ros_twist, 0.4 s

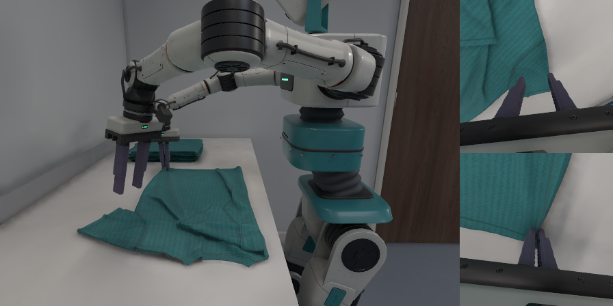R 578 -325 14, -3 0 -100, 100 7 -3, 6. L 544 200 141, 21 0 -98, 45 89 9, 48. Base. Camera 295 856 399, 1 -97 -26, -100 -1 1

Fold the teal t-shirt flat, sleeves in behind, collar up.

right_twist: {linear: {x: 0.000, y: 0.000, z: 0.000}, angular: {x: 0.00, y: 0.00, z: 0.00}}
right_gripper: {position: 0.007}
left_twist: {linear: {x: 0.136, y: 0.020, z: -0.025}, angular: {x: 0.00, y: -0.18, z: 0.00}}
left_gripper: {position: 0.051}
cmd_vel: {linear: {x: 0.000, y: 0.000}, angular: {z: 0.000}}
